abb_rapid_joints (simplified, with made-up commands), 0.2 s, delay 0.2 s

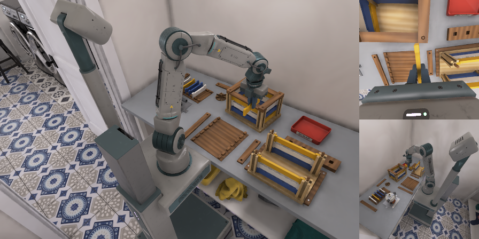R joints -17 15 -45 113 13 56 -32, 454 -153 217, 1 1 -100, -4 -100 -1, 9. Torso joints 543. Base. Camera -327 -549 975, 47 55 -69, 67 -73 -13
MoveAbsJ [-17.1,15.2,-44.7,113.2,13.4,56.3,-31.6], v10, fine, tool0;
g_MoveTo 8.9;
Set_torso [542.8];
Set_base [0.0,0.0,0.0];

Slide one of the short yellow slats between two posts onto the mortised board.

MoveAbsJ [0.0,19.4,-45.2,108.3,16.6,58.7,-50.7], v400, fine, tool0;
g_MoveTo 0.0;
Set_base [-0.2,0.0,0.0];
